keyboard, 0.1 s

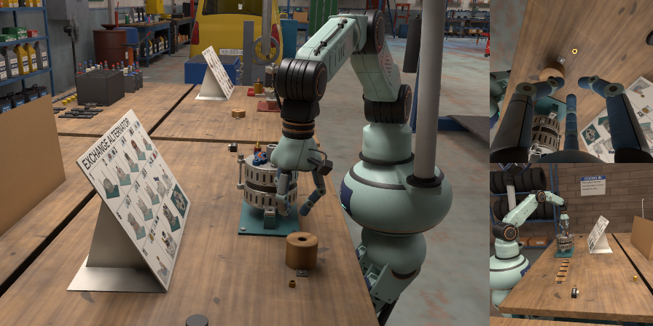R 104 381 843, 0 100 0, -100 -1 4, 26, tips 0 -21 146, 18 10 146, -18 10 147. Base. Camera 536, 1 32 95, 100 -3 0

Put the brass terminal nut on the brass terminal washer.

> d1 f13 s6 q5
